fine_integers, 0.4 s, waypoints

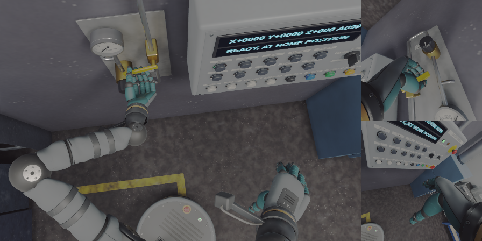R 382 4 1253, 0 0 -100, 100 0 0, 96, tips 15 -12 123, 21 106 124, 4 106 125, -13 107 122, -28 104 102. L 439 482 1080, 64 76 11, -28 9 96, 8, tips 15 -35 123, 21 -59 124, 4 -57 124, -12 -59 121, -28 -60 109. Camera 284 163 1913, 15 13 -98, 61 -79 -1
38225,419,125273,-22212,-22214,18,9600,1492,-1201,12307,2112,10562,12425,393,10631,12533,-1256,10666,12164,-2816,10434,10224,43894,48188,107981,3598,16898,17121,777,1493,-3535,12321,2070,-5880,12428,389,-5744,12361,-1240,-5938,12131,-2776,-6002,10906

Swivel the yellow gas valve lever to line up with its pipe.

38193,383,125272,-22214,-22212,-1,9600,1492,-1200,12307,2112,10562,12425,393,10631,12533,-1256,10665,12164,-2816,10434,10224,44461,47309,105572,632,17002,14697,0,1685,-5610,11539,2070,-4780,12028,393,-5364,12173,-1157,-5643,11982,-2778,-5852,10918
